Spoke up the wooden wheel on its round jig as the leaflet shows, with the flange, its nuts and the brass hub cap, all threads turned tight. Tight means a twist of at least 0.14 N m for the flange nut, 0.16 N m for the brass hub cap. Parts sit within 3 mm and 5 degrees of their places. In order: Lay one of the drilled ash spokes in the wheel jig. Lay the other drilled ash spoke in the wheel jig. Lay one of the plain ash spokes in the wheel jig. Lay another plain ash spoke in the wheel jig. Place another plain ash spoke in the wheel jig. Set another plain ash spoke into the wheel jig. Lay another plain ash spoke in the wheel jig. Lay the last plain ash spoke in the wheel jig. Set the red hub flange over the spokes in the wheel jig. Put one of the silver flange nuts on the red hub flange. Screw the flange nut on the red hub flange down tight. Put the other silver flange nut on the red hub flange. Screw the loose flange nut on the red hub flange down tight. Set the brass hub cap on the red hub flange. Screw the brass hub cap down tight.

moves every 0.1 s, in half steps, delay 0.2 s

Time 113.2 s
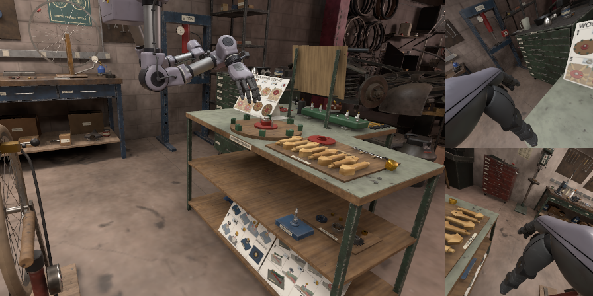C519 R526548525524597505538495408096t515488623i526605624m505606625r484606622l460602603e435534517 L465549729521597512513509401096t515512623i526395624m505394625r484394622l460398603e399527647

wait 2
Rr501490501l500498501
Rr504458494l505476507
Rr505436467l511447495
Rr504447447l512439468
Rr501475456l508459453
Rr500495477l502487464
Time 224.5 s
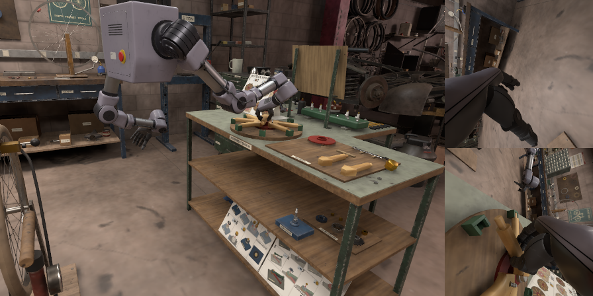C519 R558592616514581557403500523020t515530624i522564625m505565625r488542556l472539552e511556539 L381647644460585466547487413096t515512623i526395624m505394625r484394622l460398603e362582577

R500500500
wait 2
R502500500502498504500
R504502502505496509500
R506506499507496509500
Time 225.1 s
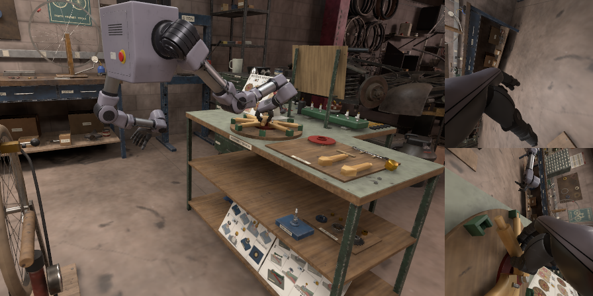C519 R558592616514581557403500523020t515530624i522564625m505565625r488542556l472539552e511556539 L381647644460585466547487413096t515512623i526395624m505394625r484394622l460398603e362582577

R504510500505498506500
R500512500
R498512502
R500510502
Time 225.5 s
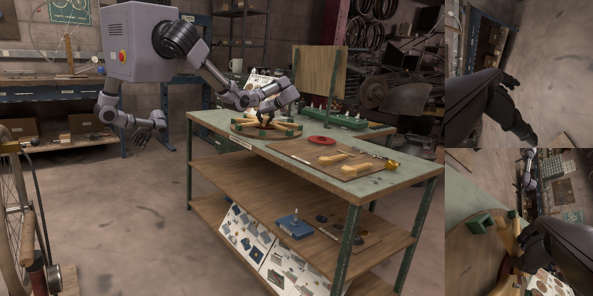C519 R558593616509579560402495521020t515530624i522564625m505565625r488542556l472539552e514554539 L381647644460585466547487413096t515512623i526395624m505394625r484394622l460398603e362582577

R500510502
R500510502
R500512504
R500512502
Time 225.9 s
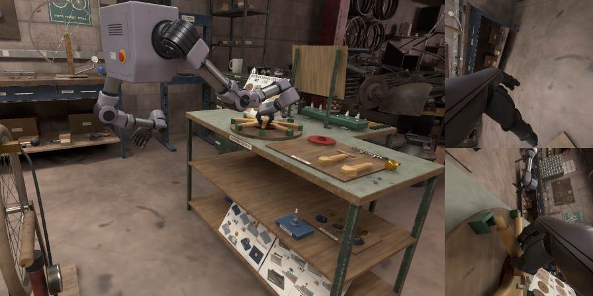C519 R558596617508579560402494521020t515530624i522564625m505565625r488542556l472539552e514553539 L381647644460585466547487413096t515512623i526395624m505394625r484394622l460398603e362582577

R500512502
R500512500
R500512500
R500512500
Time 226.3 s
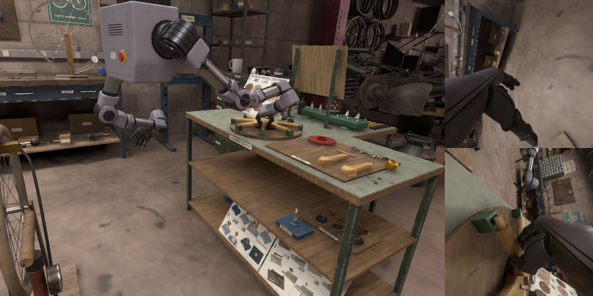C519 R558598617508579560402494521020t515530624i522564625m505565625r488542556l472539552e515553539 L381647644460585466547487413096t515512623i526395624m505394625r484394622l460398603e362582577

R500512500
R500510500
R500506500
hold
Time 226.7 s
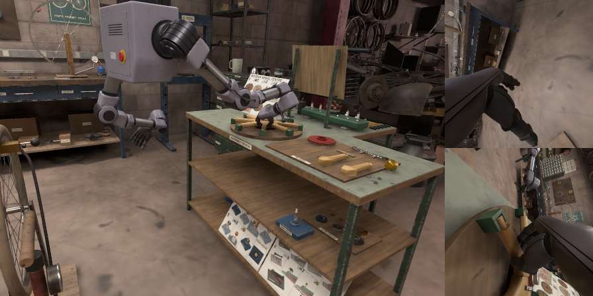C519 R558601617508579560402494521020t515530624i522564625m505565625r488542556l472539552e515552540 L381647644460585466547487413096t515512623i526395624m505394625r484394622l460398603e362582577

hold
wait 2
Rt502517495i499491498m500491497
Rt500499500i500499500m500499500
Ri500501500m500501500
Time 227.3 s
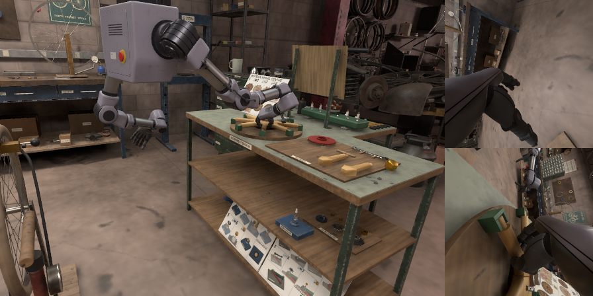C519 R558601617508579560402494521020t514530624i522564625m505565625r488542556l472539552e515552540 L381647644460585466547487413096t515512623i526395624m505394625r484394622l460398603e362582577

hold
Rt501500500i500501500m500501500
Ri500501500m500501500
Rt500495500i500505500m500505500
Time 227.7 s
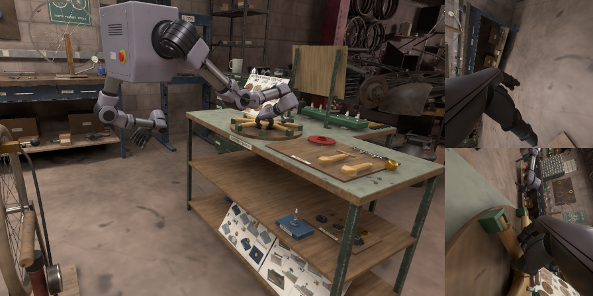C519 R558602617508579560402494521024t514527624i522566625m505567626r488542556l472539552e515552540 L381647644460585466547487413096t515512623i526395624m505394625r484394622l460398603e362582577

Rt500493500i501506500m500506500r500499505l500499504
Rt500494500m500504500
Rt501498500i500501500m500501500r500500506l500499505
R500488500r500499505l500499504
R500468500r500499505l500499504
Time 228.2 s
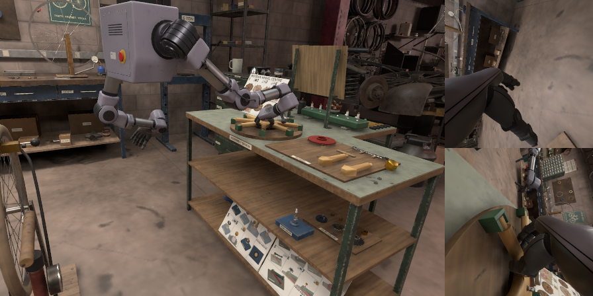C519 R558602617508579560402494521036t514522624i523572625m505572626r488541560l473539554e515552540 L381647644460585466547487413096t515512623i526395624m505394625r484394622l460398603e362582577

R507444489500502500500
R519428470500506500500
R534434444500512500500
R549454418500516500500
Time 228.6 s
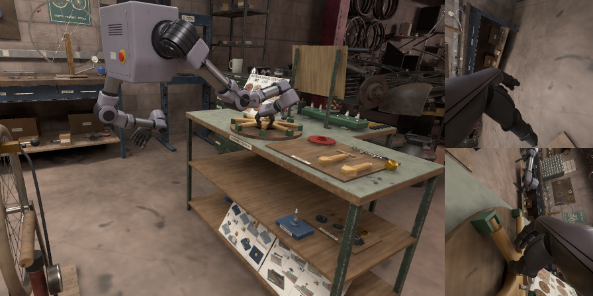C519 R559595617509579560403495522035t515522624i523571625m505572626r489540565l473537559e514554539 L381647644460585466547487413096t515512623i526395624m505394625r484394622l460398603e362582577

R557478403498520500500
R559492399498522500500
R561498398500522498500
R559500401500522498500
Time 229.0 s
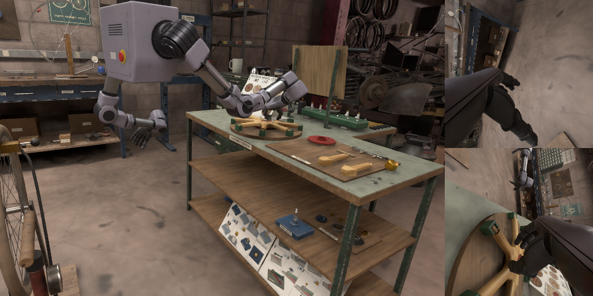C519 R568585602516580558405495532035t515522624i523571625m505572626r489540566l473537559e518559526 L381647644460585466547487413096t515512623i526395624m505394625r484394622l460398603e362582577

R561500400500524498500
R561500400500524500500
R559502403500524500500
R559502401500526498500
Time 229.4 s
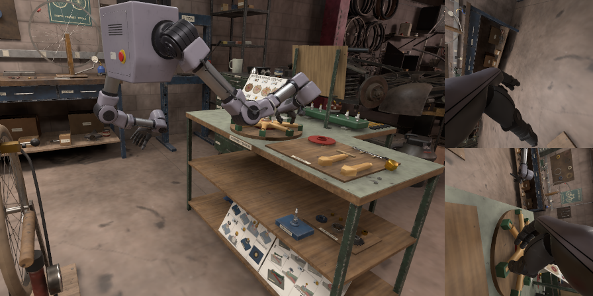C519 R580585581526580554412497547035t515522624i523571625m505572626r489540566l473537559e523562507 L381647644460585466547487413096t515512623i526395624m505394625r484394622l460398603e362582577

R557500403500524498500
R559500401498524498500
R561500400498524498500
R561502400500524498500
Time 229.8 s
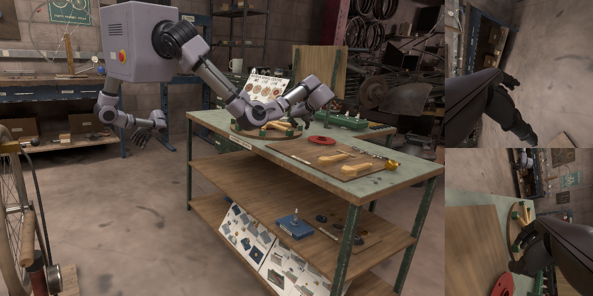C519 R593585560536580549422497562035t515522624i523571625m505572626r489540566l473537559e526559488 L381647644460585466547487413096t515512623i526395624m505394625r484394622l460398603e362582577

R561508400500524498500
R561516400498524498500
R556530409498522498500
R549548420498520498500
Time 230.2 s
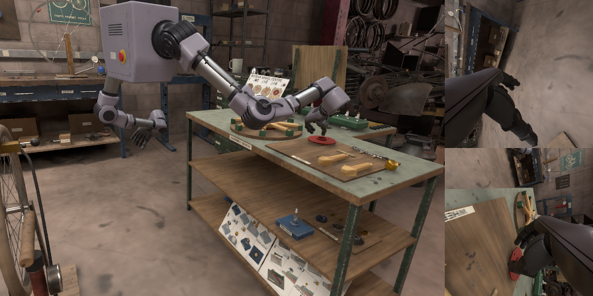C519 R606586539544580541433498574035t515522624i523571625m505572626r489540566l473537559e529553473 L381647644460585466547487413096t515512623i526395624m505394625r484394622l460398603e362582577

R536556442498516498500
R518552468500510500500
R507536489500506500500
R502520498
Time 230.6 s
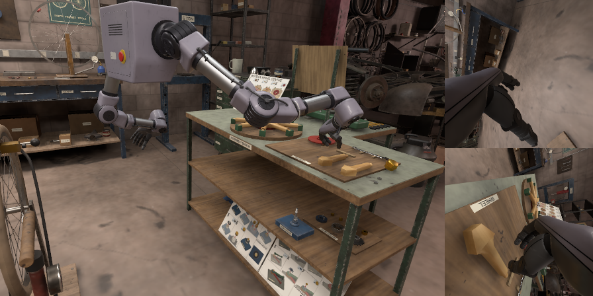C519 R616594522550580533445500583035t515522624i523571625m505572626r489540566l473537559e530549468 L381647644460585466547487413096t515512623i526395624m505394625r484394622l460398603e362582577

hold
hold
hold
hold
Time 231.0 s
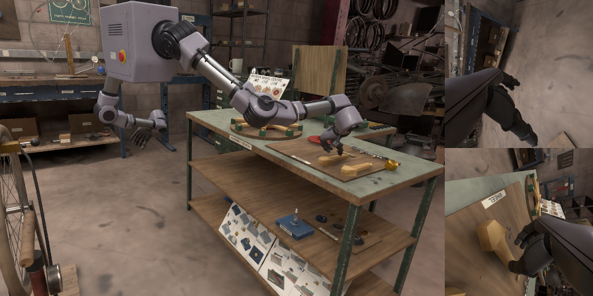C519 R617599521551580532447500585035t515522624i523571625m505572626r489540566l473537559e530550470 L381647644460585466547487413096t515512623i526395624m505394625r484394622l460398603e362582577

R500516498500504498500
R499530494500506498500
R498538496
R500532498
R500520502
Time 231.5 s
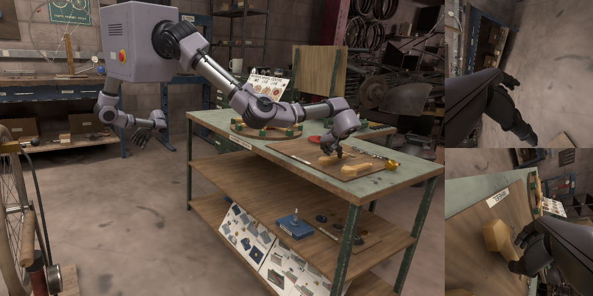C519 R617603520552580531449500586035t515522624i523571625m505572626r489540566l473537559e529551469 L381647644460585466547487413096t515512623i526395624m505394625r484394622l460398603e362582577

hold
hold
R500500498t500502500i500498500m500497499
Rt500505500i500495500m500494499
